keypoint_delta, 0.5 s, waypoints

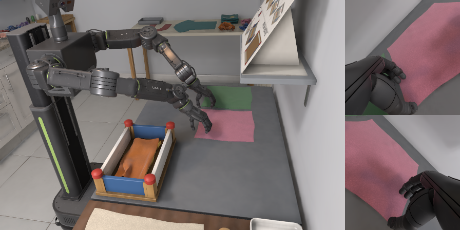R 74 681 986, 3 100 0, 98 -3 -21, 46, tips 12 10 104, 18 68 105, 3 69 105, -10 68 103, -23 71 91. L 114 681 1176, 2 100 -1, -98 2 20, 46, tips 12 -10 104, 18 -68 105, 3 -68 105, -10 -69 102, -23 -70 92. Base. Camera 713, -4 52 85, 100 7 0

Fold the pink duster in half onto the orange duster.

R499521500501501500501501500t500500500i500500500m500500500r500500500l500500500 L499521500495499501504499499t500500500i500500500m500500500r500500500l500500500 B500500500
